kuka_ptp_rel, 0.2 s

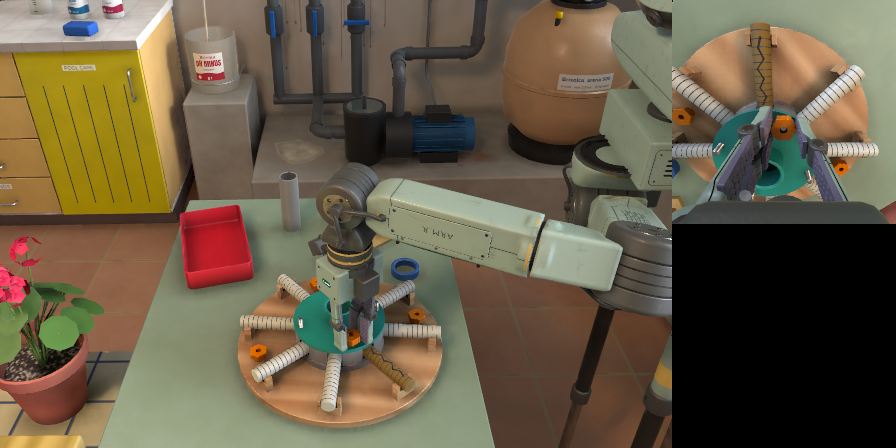R joints -82 110 82 103 68 92 26, 651 217 90, 0 0 -100, 76 65 0, 26. Torso joints 608. Base. Camera 626 929 775, 5 -83 -56, -100 -4 -2

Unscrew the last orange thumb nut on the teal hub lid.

PTP_REL {A1 0.02, A2 -0.16, A3 -0.24, A4 -0.03, A5 0.10, A6 0.33, A7 -25.63}
GRIP(22.7)
